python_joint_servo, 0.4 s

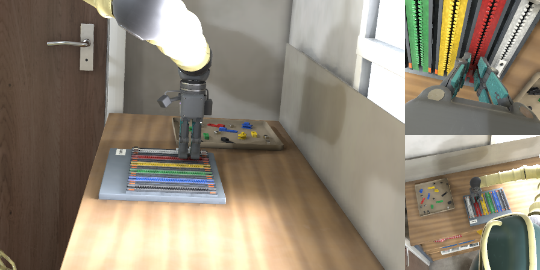R joints 43 69 109 115 64 74 80, 566 -383 44, 0 0 -100, 54 84 0, 18. Torso joints 832. Base. Camera -390 -1676 509, 59 77 -26, 80 -59 6
arm.servo_j([0.745, 1.199, 1.900, 2.001, 1.115, 1.285, 1.393])
arm.gripper.move(0.018)
torso.move(0.832)
base.move(0.000, 0.000, 0.000)

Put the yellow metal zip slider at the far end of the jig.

arm.servo_j([0.809, 1.146, 1.926, 1.970, 1.155, 1.364, 1.291])
torso.move(0.830)
